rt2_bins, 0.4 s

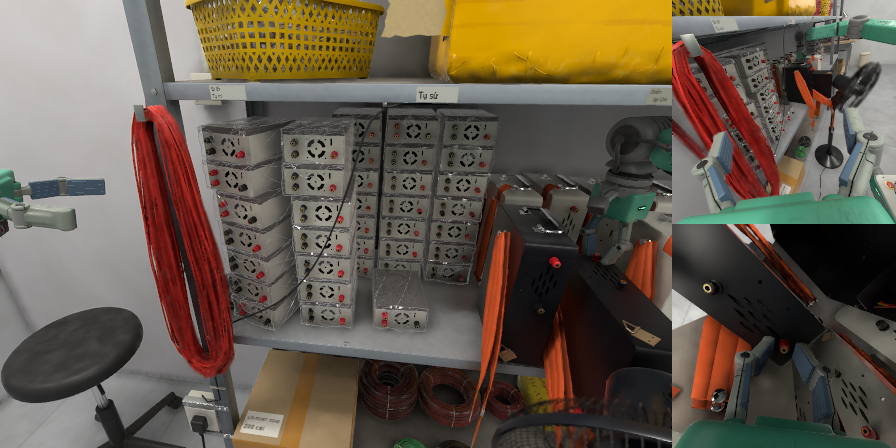R 548 -640 198, 0 0 -100, 100 7 0, 26. L 575 182 370, 13 -98 -17, -99 -14 5, 116. Base. Camera 134 -24 517, 88 -21 -42, -23 -97 0

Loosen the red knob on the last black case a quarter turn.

0 127 130 133 117 91 111 198 128 128 128 128 128 128 0 128 128 128
